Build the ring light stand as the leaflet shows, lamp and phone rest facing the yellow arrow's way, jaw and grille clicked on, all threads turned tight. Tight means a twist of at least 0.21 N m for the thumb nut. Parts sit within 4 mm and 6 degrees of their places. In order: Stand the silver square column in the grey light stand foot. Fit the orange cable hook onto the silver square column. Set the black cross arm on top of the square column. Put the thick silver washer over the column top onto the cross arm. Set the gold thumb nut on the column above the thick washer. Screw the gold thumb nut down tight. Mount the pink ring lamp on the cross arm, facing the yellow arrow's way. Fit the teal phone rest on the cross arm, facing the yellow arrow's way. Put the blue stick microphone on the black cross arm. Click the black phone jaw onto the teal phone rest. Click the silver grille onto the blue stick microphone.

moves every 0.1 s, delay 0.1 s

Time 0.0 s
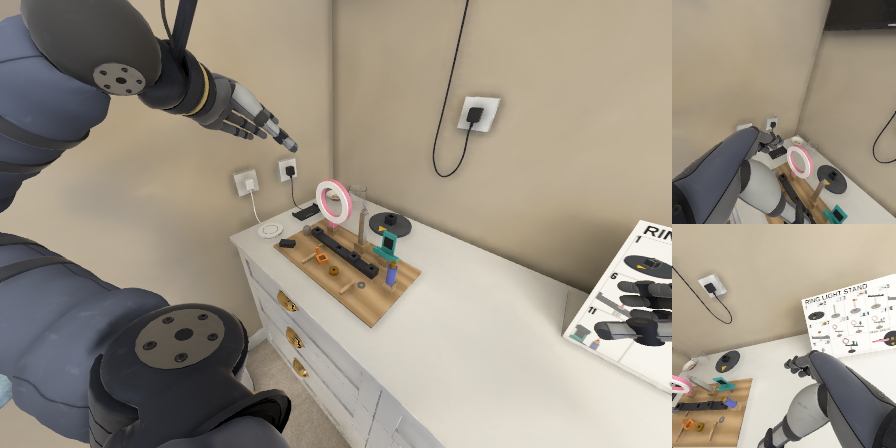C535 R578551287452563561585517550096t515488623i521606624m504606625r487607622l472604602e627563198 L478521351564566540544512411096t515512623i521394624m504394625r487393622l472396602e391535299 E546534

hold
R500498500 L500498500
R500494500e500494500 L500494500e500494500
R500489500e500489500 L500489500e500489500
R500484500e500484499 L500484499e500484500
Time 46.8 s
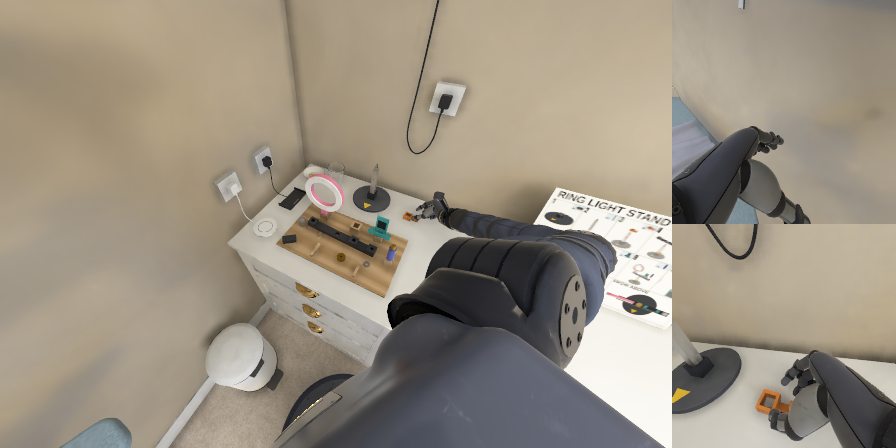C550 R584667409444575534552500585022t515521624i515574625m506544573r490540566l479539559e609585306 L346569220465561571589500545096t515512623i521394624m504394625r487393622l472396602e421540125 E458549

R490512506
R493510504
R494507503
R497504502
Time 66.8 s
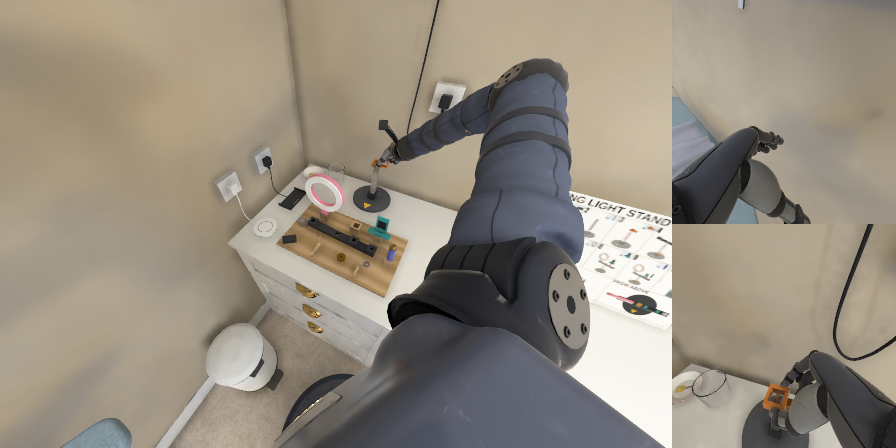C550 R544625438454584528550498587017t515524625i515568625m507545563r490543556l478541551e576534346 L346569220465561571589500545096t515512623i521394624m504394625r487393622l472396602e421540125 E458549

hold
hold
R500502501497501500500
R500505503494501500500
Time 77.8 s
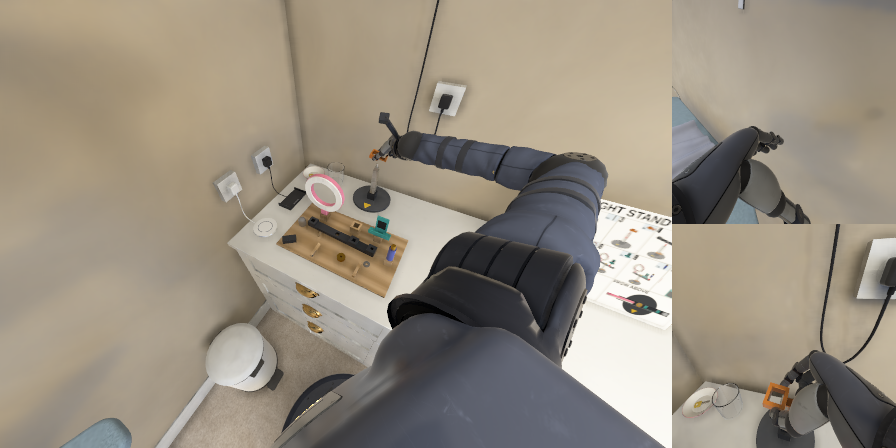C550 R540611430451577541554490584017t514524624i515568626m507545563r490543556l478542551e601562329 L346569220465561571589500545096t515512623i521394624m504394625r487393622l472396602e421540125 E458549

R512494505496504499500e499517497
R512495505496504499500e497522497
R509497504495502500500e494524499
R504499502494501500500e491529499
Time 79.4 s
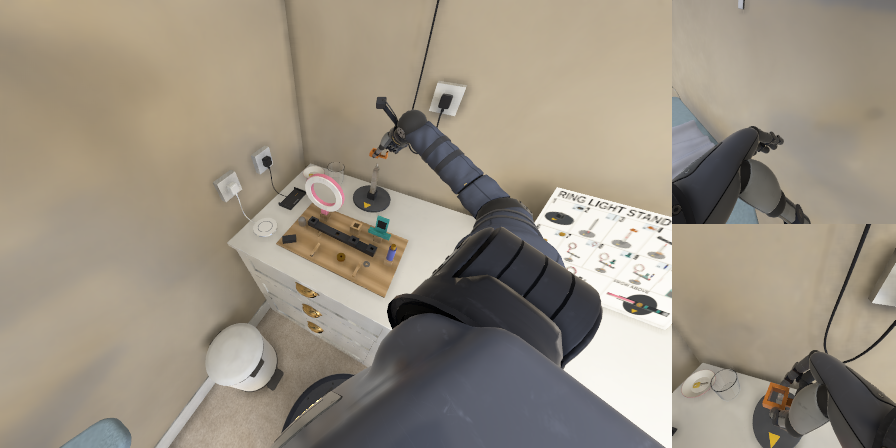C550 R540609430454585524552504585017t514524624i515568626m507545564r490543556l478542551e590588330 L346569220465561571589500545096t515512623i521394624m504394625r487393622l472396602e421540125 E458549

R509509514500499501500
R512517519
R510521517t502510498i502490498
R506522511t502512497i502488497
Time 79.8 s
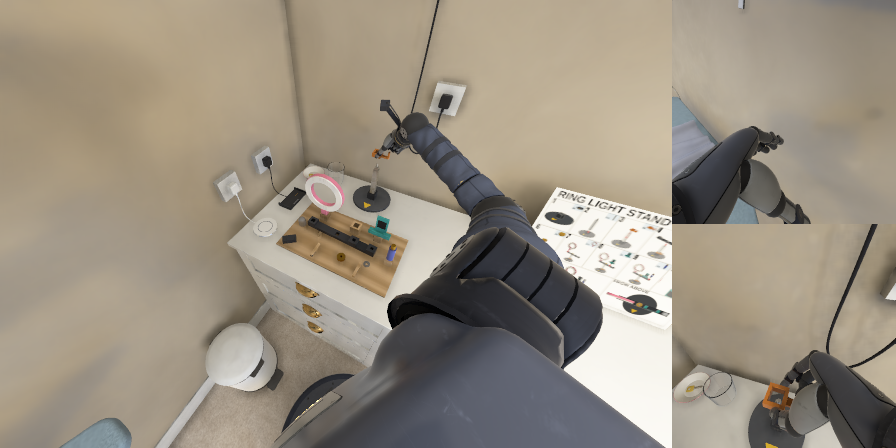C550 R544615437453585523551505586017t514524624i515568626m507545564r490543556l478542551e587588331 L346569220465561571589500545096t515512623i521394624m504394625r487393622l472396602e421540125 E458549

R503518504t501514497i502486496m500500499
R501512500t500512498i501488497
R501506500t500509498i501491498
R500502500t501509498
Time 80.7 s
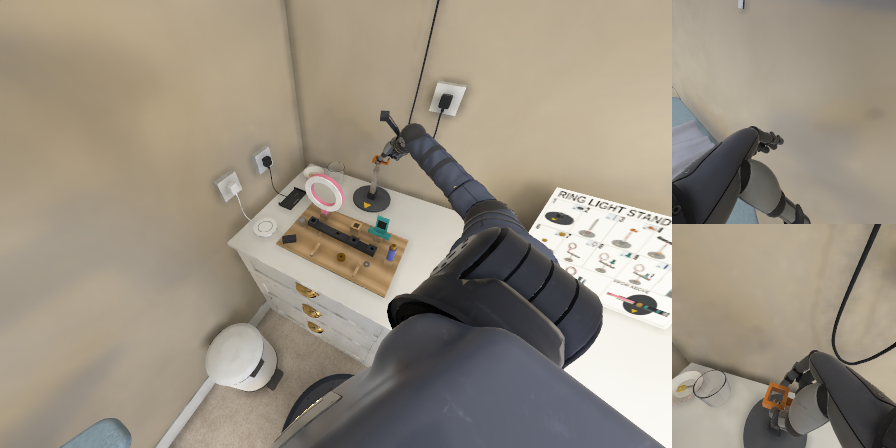C550 R545622439453585524551504586017t515524624i515568626m507545563r490543556l478542551e585591331 L346569220465561571589500545096t515512623i521394624m504394625r487393622l472396602e421540125 E458549

R497509501501501494500
R496510500502500491500
R495511499503500489500
R496510498503500489500
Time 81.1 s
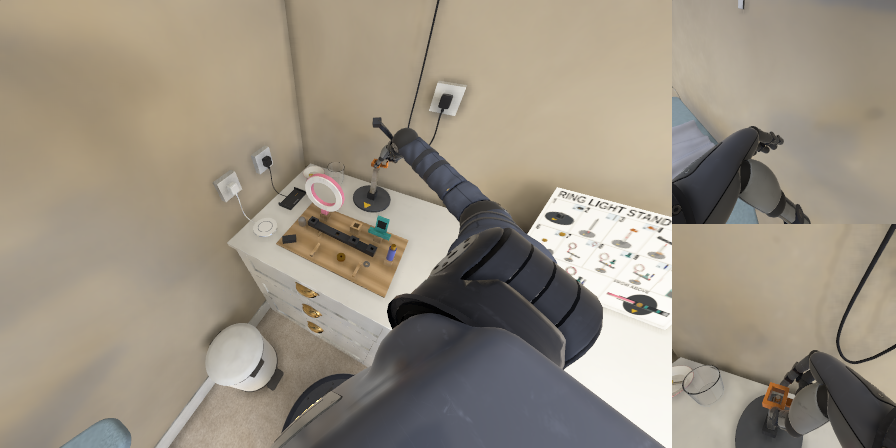C550 R544626439463589525552498585017t515524624i515568626m507545564r490543556l478542551e583592332 L346569220465561571589500545096t515512623i521394624m504394625r487393622l472396602e421540125 E458549

R497508498502500493500
R499506499501500496500
R500505500
R501505500
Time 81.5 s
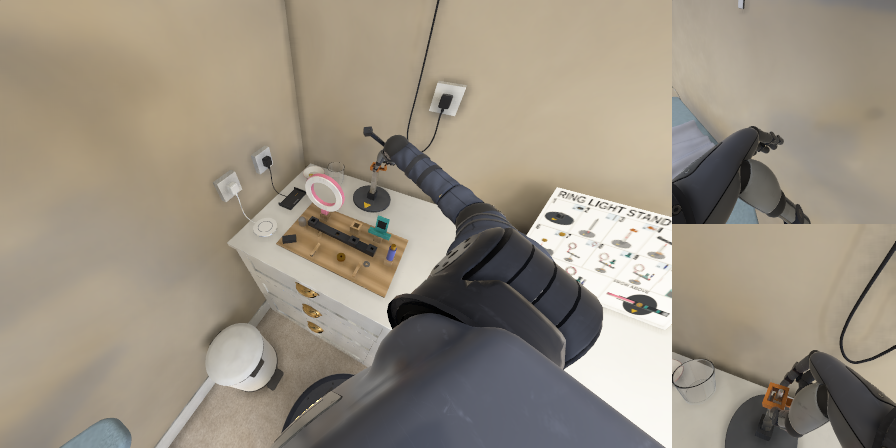C550 R543630438472592528551490585017t515524624i515568626m507545564r490543556l478542551e582594332 L346569220465561571589500545096t515512623i521394624m504394625r487393622l472396602e421540125 E458549

R502503501
R504501501
R506500501
R506500502
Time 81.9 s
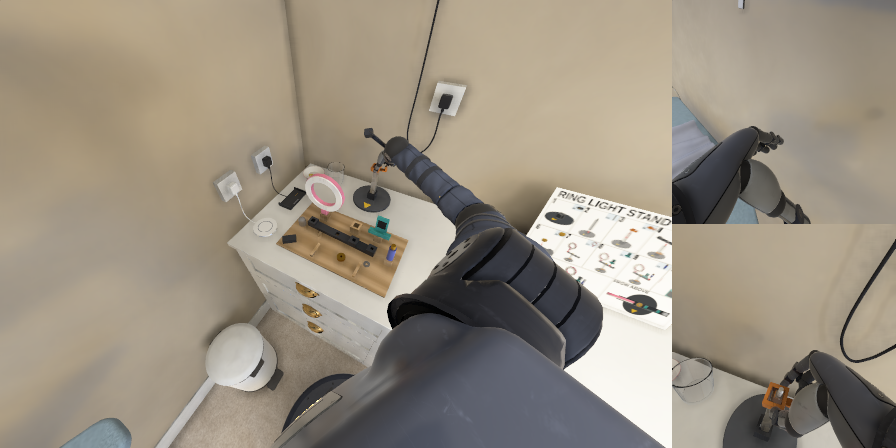C550 R544631439472592528551490585017t515524624i515568625m507545564r490543556l478542551e582594332 L346569220465561571589500545096t515512623i521394624m504394625r487393622l472396602e421540125 E458549

R505501502
R504500501500500502500
R504500501499501505500t500512498i501491498
R504501502498501507500t500514497i501489497
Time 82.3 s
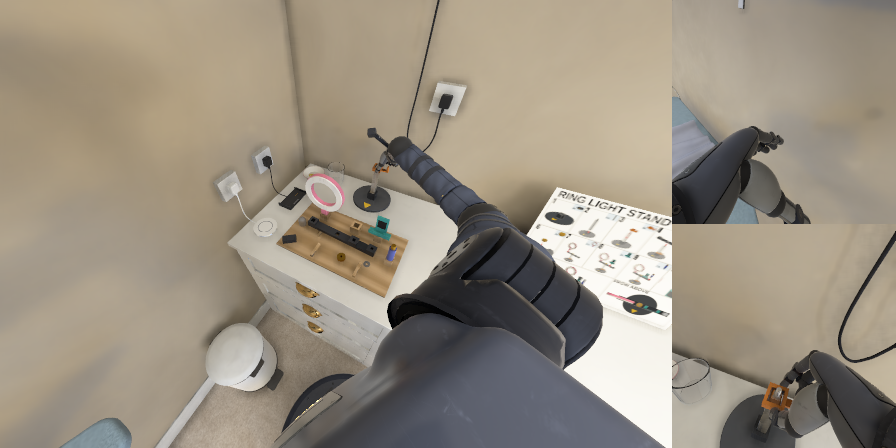C550 R546631439471592527551491585017t515523624i515567625m507545564r490543556l478542551e583594332 L346569220465561571589500545096t515512623i521394624m504394625r487393622l472396602e421540125 E458549

R503502502498500509500t501515497i502488497m500500499
R503502501498499510500t501518496i502487496
R503502501497497508500t501519495i502485496
R501502501498495505500t501521495i502483495
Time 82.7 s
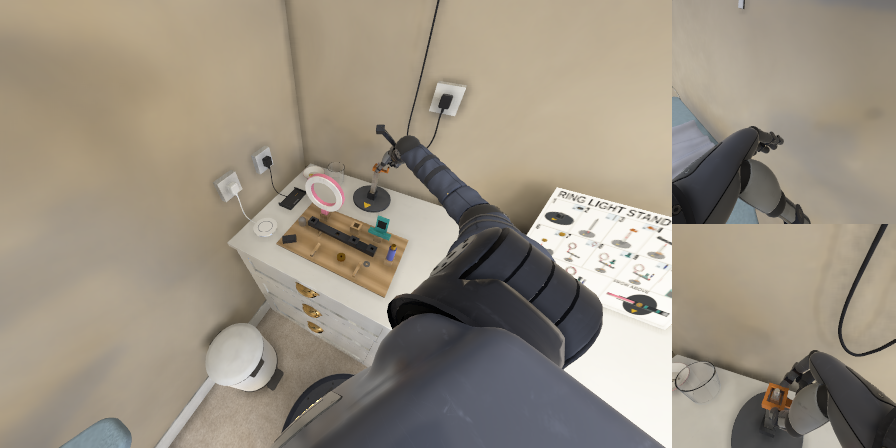C550 R547632439458587523551502586017t515524625i515567625m507545563r490543556l478542551e583594331 L346569220465561571589500545096t515512623i521394624m504394625r487393622l472396602e421540125 E458549

R499502501t501520495
R498502500500500501500
R497502499500502501500t501514497i502488497e500499500
R497502499500503500500t500509498i501492498
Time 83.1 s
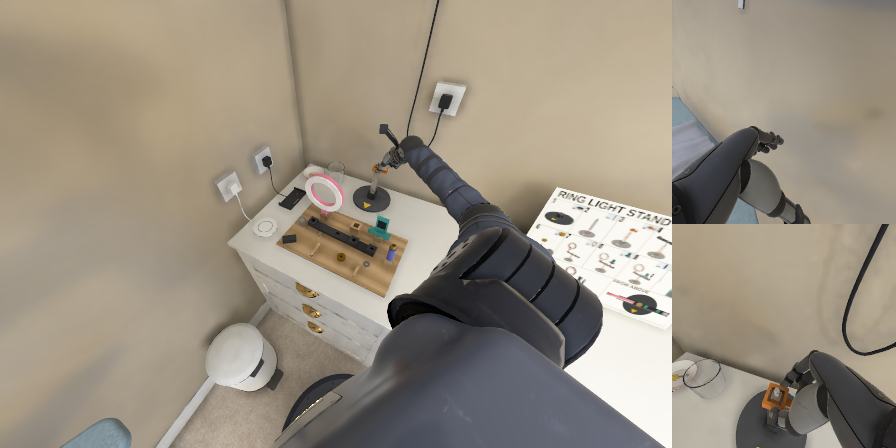C550 R546632439454586521548505587016t515524625i515567625m507545563r490543556l478542551e583594331 L346569220465561571589500545096t515512623i521394624m504394625r487393622l472396602e421540125 E458549

Rt501510498
Rm500500501
hold
hold
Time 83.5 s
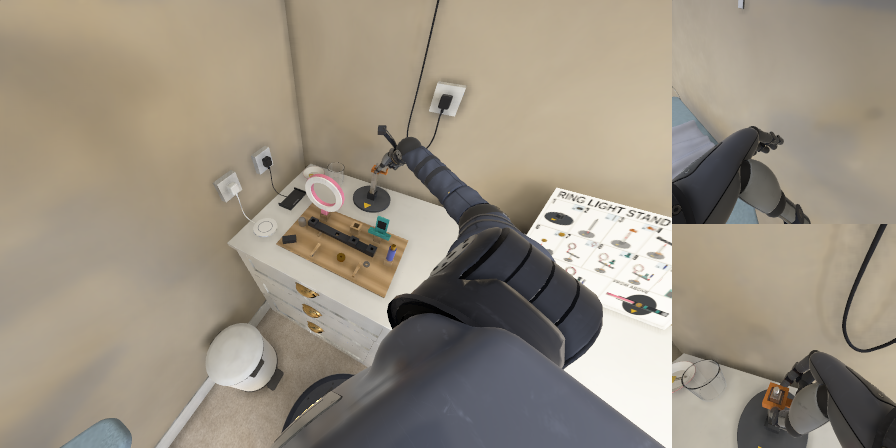C550 R545633439454586522550504586017t515524625i515568625m507545563r490543556l478542551e583594331 L346569220465561571589500545096t515512623i521394624m504394625r487393622l472396602e421540125 E458549

R500505500499500500500
R500510500498500500500
R500514500498501500500
R500517500498501500500
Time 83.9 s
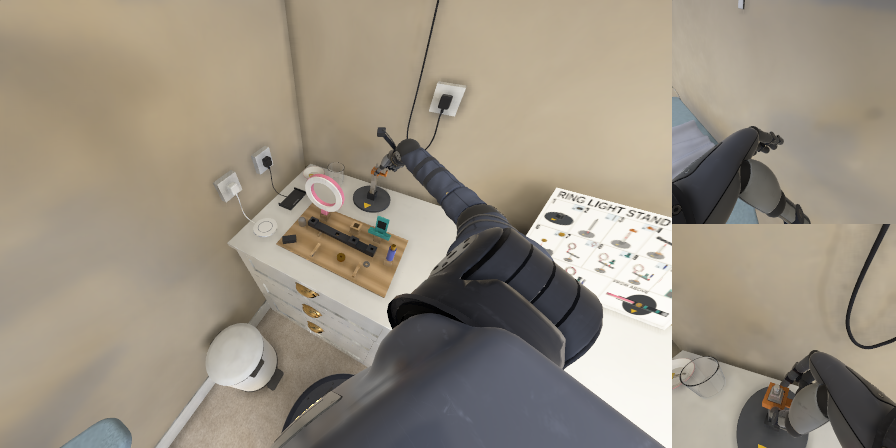C550 R545636439454587521550506586017t515524624i515568625m507545563r490543556l478542551e582595331 L346569220465561571589500545096t515512623i521394624m504394625r487393622l472396602e421540125 E458549

R499521500
R499526500
R500528499
R500528499
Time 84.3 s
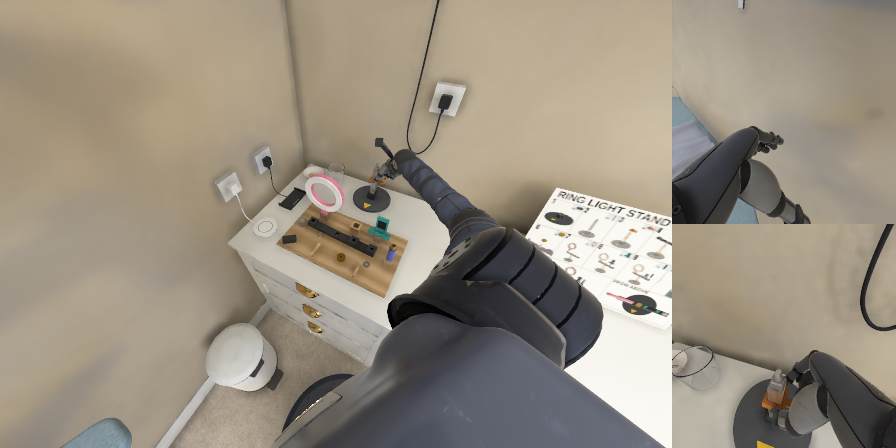C550 R545647439455587519551507586017t515524624i515568625m507545563r490543556l478542551e579598331 L346569220465561571589500545096t515512623i521394624m504394625r487393622l472396602e421540125 E458549

R499526500
R499524500
R500517500
R500511499
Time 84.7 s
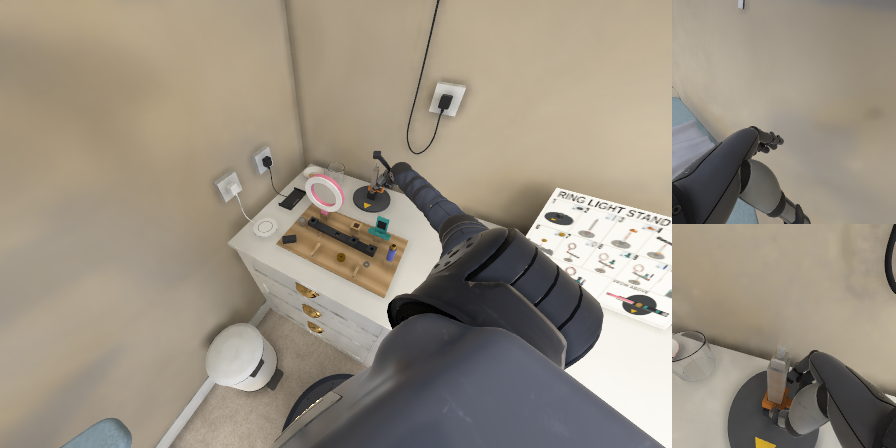C550 R545658439454587519551508586017t515524624i515568625m507545563r490543556l478542551e574602331 L346569220465561571589500545096t515512623i521394624m504394625r487393622l472396602e421540125 E458549

R500506500
R500505500
R500503500
hold
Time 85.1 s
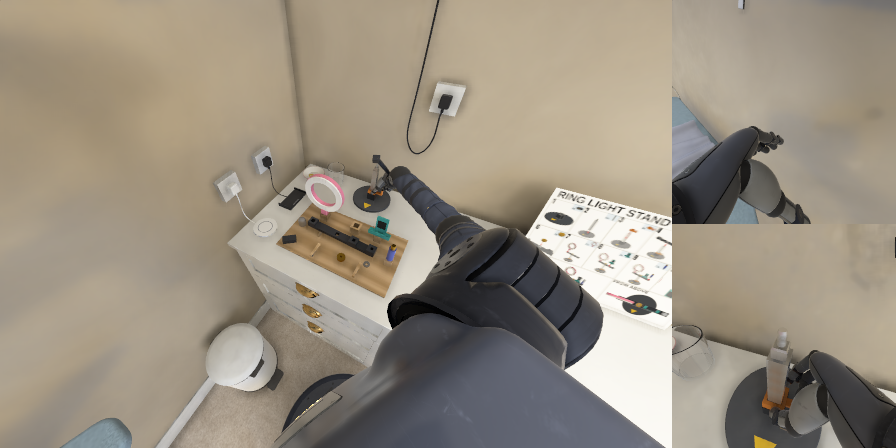C550 R545661439455587520551507586017t515524624i515568625m507545563r490543556l478542551e572603331 L346569220465561571589500545096t515512623i521394624m504394625r487393622l472396602e421540125 E458549

Rt500510498i502491498
hold
hold
hold
Rt500505499i501495499
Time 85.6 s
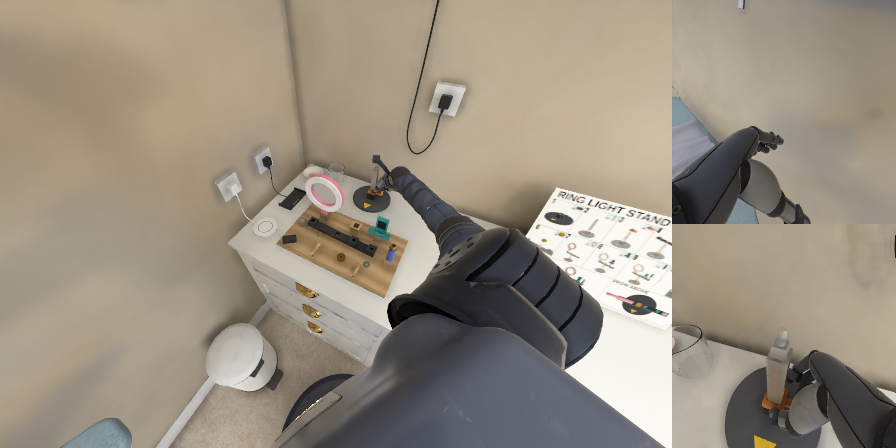C550 R545661439455587520551507586017t515524625i515568625m507545564r490543556l478542551e572603331 L346569220465561571589500545096t515512623i521394624m504394625r487393622l472396602e421540125 E458549

Rt501500500i499500500
Rt500498500i500502500
Rt500497500i500503500
Rt500497500i501504500
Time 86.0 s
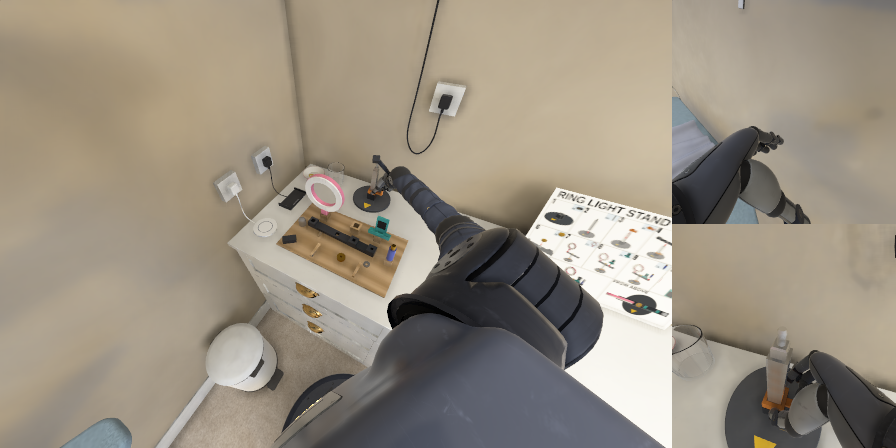C550 R545661439455587520551507586018t515523625i515568626m507545564r490543556l478542551e572603331 L346569220465561571589500545096t515512623i521394624m504394625r487393622l472396602e421540125 E458549

Rt500494500i500507500m500499503r500499502l500499501
Rt500496500m500499506r500498504l500499503
Rm500499507r500499503l500499503
R500500500m500500506r500499506l501498506
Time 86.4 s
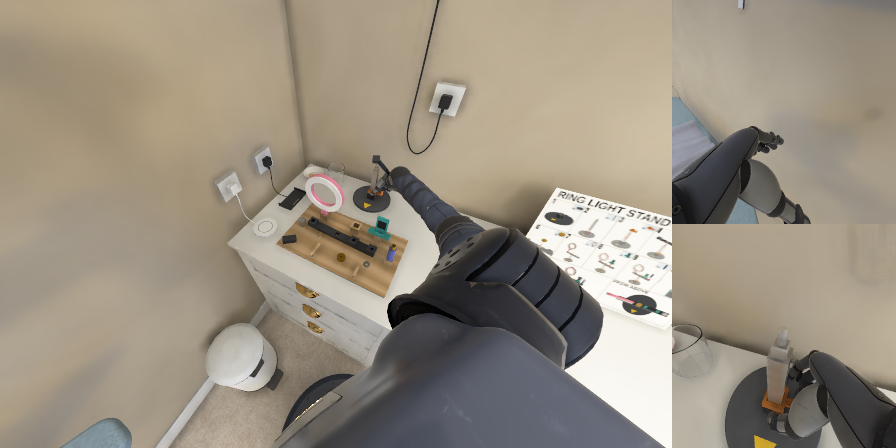C550 R545661439455587520551507586027t515518625i515576626m507544567r490542558l478541552e572603331 L346569220465561571589500545096t515512623i521394624m504394625r487393622l472396602e421540125 E458549

Rm500500504r500499505
R501497499m500500503r500499505l500500503
R504493498l500500502
R508485496
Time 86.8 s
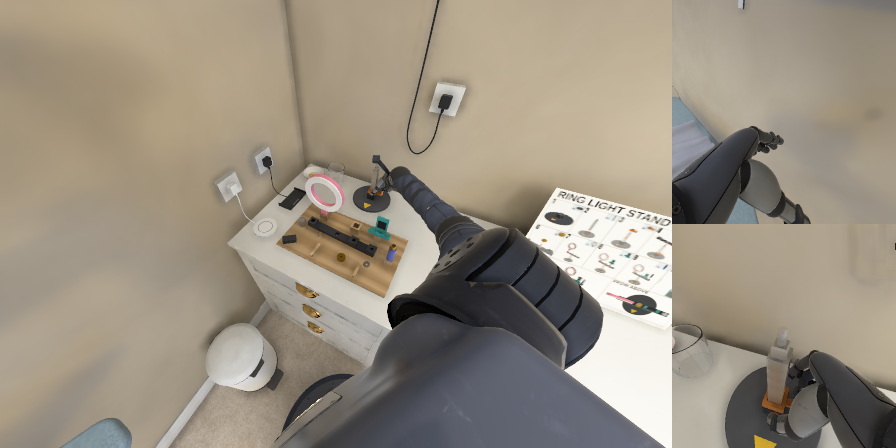C550 R545661439455587520551507586028t515517625i515577626m507543573r490540564l479539558e573603331 L346569220465561571589500545096t515512623i521394624m504394625r487393622l472396602e421540125 E458549

R511478492
R510477489
R505484489
R501492493
